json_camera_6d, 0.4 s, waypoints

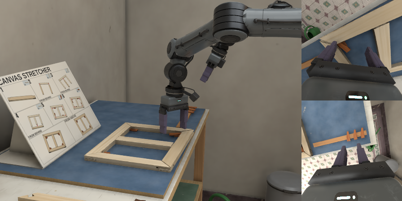R 246 -102 1563, -41 84 35, 32 -23 92, 32. L 84 100 1268, -2 97 24, -79 13 -59, 88. Base. Camera 460, 1 -97 -24
{"right": {"position": [0.246, -0.102, 1.563], "rotation": [-0.853, -0.491, 0.178, 0.323, -0.228, 0.918], "gripper": 0.032}, "left": {"position": [0.084, 0.100, 1.268], "rotation": [0.608, 0.202, -0.768, -0.794, 0.132, -0.594], "gripper": 0.088}, "base": [0.000, 0.000, 0.000]}

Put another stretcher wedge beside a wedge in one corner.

{"right": {"position": [0.246, -0.102, 1.563], "rotation": [-0.853, -0.489, 0.183, 0.324, -0.220, 0.920], "gripper": 0.032}, "left": {"position": [0.105, 0.104, 1.256], "rotation": [0.011, 0.238, -0.971, -1.000, -0.009, -0.013], "gripper": 0.094}, "base": [0.000, 0.000, 0.000]}
